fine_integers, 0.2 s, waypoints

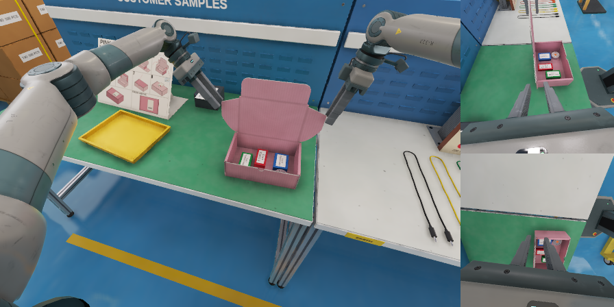R 769 -151 200, -5 20 -98, -99 9 7, 34. L 771 227 198, -3 -64 -76, -100 -4 7, 34. Base. Head 14 45. Camera 136 21 614, 68 17 -71, 24 -97 0
76922,-15116,20010,-20388,22430,2852,3400,77141,22730,19756,18617,-17341,6045,3443,0,0,0,2453,7865

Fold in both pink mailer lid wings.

76835,-14909,19807,-20387,22430,2849,3400,77124,22657,19527,18783,-17360,6011,3443,85,6,1,2448,7865
